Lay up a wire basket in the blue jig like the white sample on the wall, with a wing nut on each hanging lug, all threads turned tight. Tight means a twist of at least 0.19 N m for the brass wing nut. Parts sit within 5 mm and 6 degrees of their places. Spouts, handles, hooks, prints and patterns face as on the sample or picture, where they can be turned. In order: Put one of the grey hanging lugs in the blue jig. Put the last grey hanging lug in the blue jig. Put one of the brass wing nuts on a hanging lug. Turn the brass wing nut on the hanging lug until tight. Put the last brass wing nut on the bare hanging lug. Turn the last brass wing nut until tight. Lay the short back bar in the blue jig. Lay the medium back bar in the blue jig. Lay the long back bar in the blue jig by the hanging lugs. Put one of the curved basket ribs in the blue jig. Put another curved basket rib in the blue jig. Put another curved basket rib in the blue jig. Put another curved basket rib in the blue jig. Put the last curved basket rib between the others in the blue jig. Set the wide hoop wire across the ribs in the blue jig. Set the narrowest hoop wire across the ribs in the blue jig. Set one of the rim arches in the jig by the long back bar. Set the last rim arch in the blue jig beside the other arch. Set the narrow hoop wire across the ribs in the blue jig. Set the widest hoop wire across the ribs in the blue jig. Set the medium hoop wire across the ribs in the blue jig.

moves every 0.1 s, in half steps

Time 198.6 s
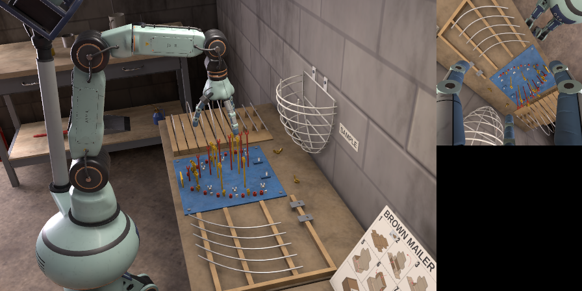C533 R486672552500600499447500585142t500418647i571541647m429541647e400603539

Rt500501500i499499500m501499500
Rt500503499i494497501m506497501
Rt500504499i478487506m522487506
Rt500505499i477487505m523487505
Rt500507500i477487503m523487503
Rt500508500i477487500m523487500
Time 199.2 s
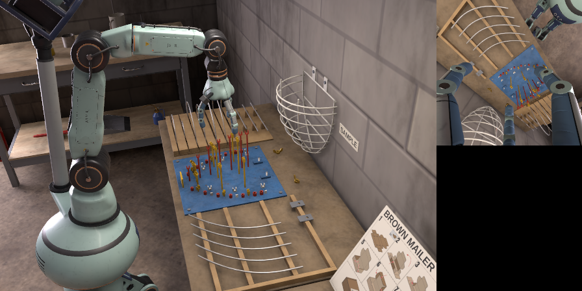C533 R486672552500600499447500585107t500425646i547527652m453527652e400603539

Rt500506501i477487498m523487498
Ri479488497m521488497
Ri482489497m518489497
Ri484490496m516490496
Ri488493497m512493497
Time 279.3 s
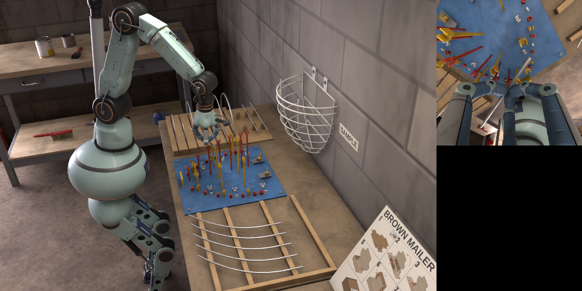C533 R469724607494600506414498449002t500488632i506504632m494504633e412608632

R488576457493558507500
R497594482494542505500
R503600500496524501500
R504600505
R501592504
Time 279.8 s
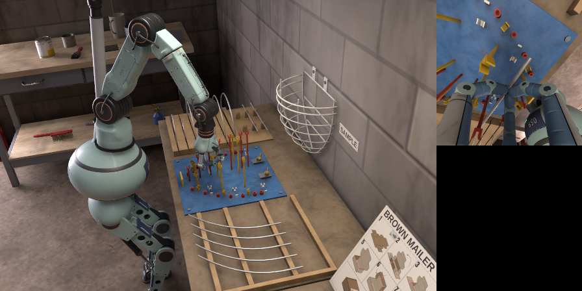C533 R467750600492600505401493488002t500488632i506504632m494504633e428618624

R500578500
R500558500
R497540500500500500500
R496524501
hold
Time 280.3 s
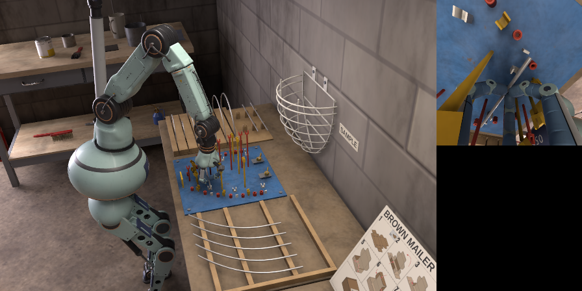C533 R466764600492600505401493488002t500488632i506504632m494504633e437626619

hold
hold
hold
hold
R499502498498494501500
R499504498498488501500
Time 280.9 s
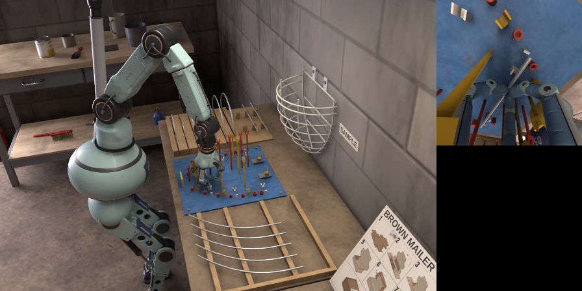C533 R466765599491600504401492485002t500488632i506504632m494504633e437626619

R499508498
R499512498
R500512500
R500510500
R500506503
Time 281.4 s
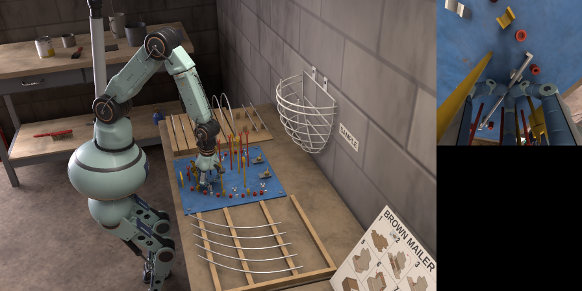C533 R466767599491600504402492483002t500488632i506504632m494504633e439628619

R500504503
R500504503
R500504500
R500502500
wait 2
R500500500m503497497
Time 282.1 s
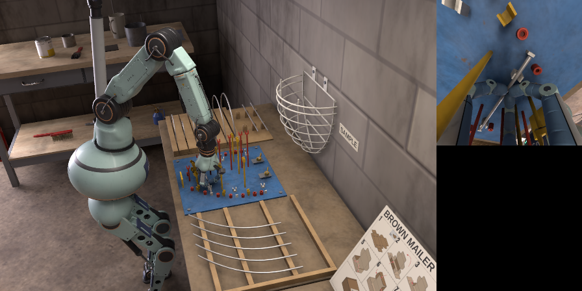C533 R466768600491600504402492483002t500488632i506504632m494504633e440628619

Rt500501499i501500499m499500498
Rt500499500i505502500m495502500
Rt500498500i506503500m494502500
Rt500498501i505502501m495502501
hold
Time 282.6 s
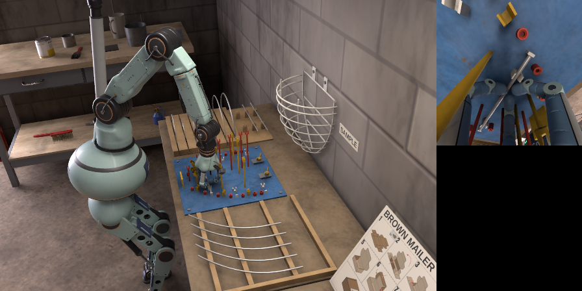C533 R466768600491600504402492483012t500486633i512507632m488507633e440628619

Rm499501500
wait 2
R503480500t500499500i502501500m499501500
R507460500
R506446498
R505440496
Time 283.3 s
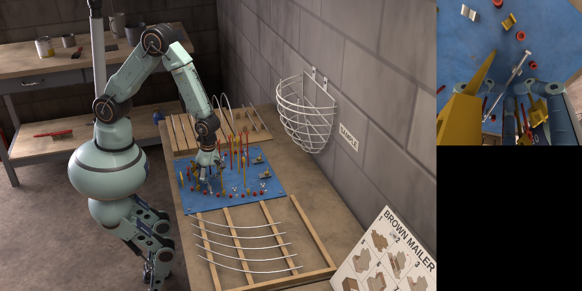C533 R467761600492600504402492483015t500485633i514508633m487508633e435624621

R503428498
R504412502500498500500
R505396511500492500500
R508390524502484499500
R515392541504472499500
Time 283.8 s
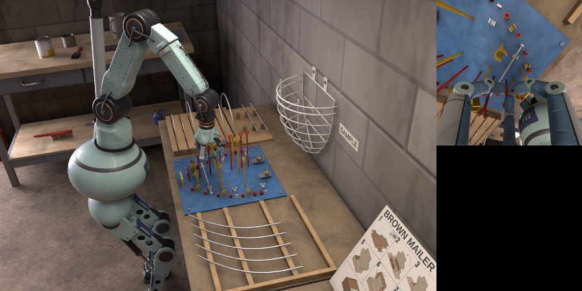C533 R468739601492600503403493479016t500485633i514508633m487508633e420612629

R521402556506460498500
R526422573505452496500
R530438582505446494500
R532452588506440495500
R531462591507436493500
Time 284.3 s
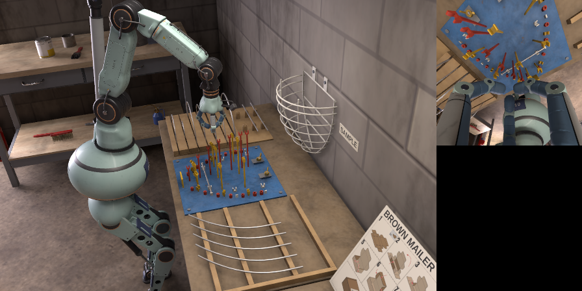C533 R475715621494600504424498435016t500485633i514508633m487508633e409606638

R532474593507436493500
R534480594507436493500
R535488596504436492500
R535494596504436492500
R535500596506434491500
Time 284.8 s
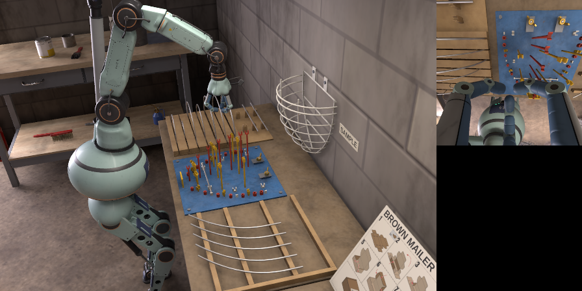C533 R485710647498600505475505403016t500485633i514508633m487508633e410607643

R535504596506434491500
R535508596503434490500
R535514596503436490500
R535516596503436490500
R534520594502436489500
